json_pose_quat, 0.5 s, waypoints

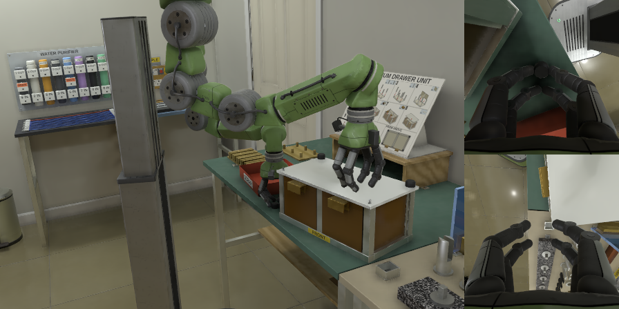R 455 -396 227, -1 0 -100, 91 42 -1, 34, tips 19 -25 147, 18 25 147, -18 25 146, -18 -25 146. L 309 -3 14, 0 0 -100, -95 30 0, 20, tips 18 17 146, 18 -19 146, -18 -7 143, -18 9 143. Base. Camera 131 -1343 621, 3 95 -30, 100 -5 -6
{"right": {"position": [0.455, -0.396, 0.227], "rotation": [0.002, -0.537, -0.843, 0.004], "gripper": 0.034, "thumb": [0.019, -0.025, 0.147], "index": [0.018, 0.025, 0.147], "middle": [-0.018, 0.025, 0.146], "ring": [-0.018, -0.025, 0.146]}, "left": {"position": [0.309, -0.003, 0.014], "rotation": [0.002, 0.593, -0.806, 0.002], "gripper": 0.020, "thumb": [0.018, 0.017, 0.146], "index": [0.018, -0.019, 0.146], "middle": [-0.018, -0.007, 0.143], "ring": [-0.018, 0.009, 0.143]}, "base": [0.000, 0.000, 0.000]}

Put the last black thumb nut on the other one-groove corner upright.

{"right": {"position": [0.522, -0.296, 0.215], "rotation": [-0.002, -0.118, -0.993, 0.001], "middle": [-0.018, 0.024, 0.146], "ring": [-0.018, -0.024, 0.146]}, "left": {"position": [0.309, -0.003, 0.078], "rotation": [0.002, 0.598, -0.802, 0.001], "gripper": 0.004, "thumb": [0.018, 0.001, 0.139], "index": [0.018, 0.006, 0.135], "middle": [-0.018, 0.005, 0.136], "ring": [-0.018, -0.004, 0.136]}}
